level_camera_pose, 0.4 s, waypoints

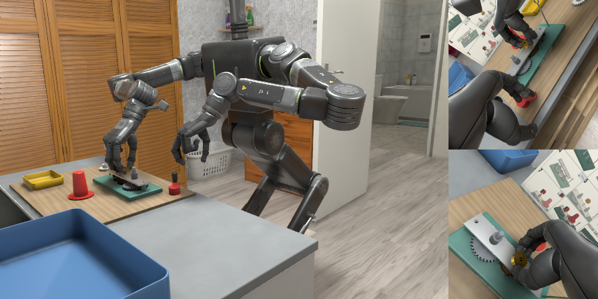R -293 289 1000, 0 100 0, -56 0 -83, 20, tips 15 29 124, 24 64 125, 5 64 125, -10 42 57, -22 42 51. L -96 268 990, 0 100 0, 97 0 25, 44, tips 15 -17 124, 24 -76 125, 6 -77 125, -10 -40 66, -22 -39 59. Base. Camera 361, -1 24 97, 100 3 0
R427572500500600500444500417020t500500500i500500500m500500500r500500500l500500500 L476567497500600500597500525044t500500500i500500500m500500500r500500500l500500500 B500500500

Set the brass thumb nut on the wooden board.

R427571500500600500455500411005t501517495i498490497m500492497l500500499 Lr500499500l501499499
